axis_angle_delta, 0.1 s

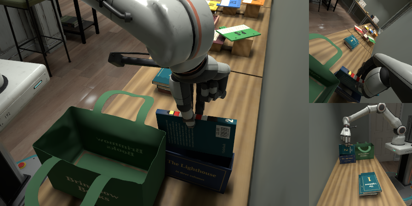R 727 -48 236, 15 -6 -99, 14 99 -4, 11, tips 21 51 175, 33 83 178, 8 84 177, -14 61 79, -31 60 72. Base. Camera 728 -477 631, -16 75 -65, 98 21 0

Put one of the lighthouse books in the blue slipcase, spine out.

position: 0.0 0.1 -0.3; rotation: 0.44 0.90 0.00 0.5; gripper: 0.0; thumb: 0.2 2.6 -1.0; index: -0.3 -1.7 -0.7; middle: -0.1 -1.6 -0.8; ring: 0.0 0.0 0.0; little: 0.1 0.0 0.0
base: 0.0 0.0 0.0
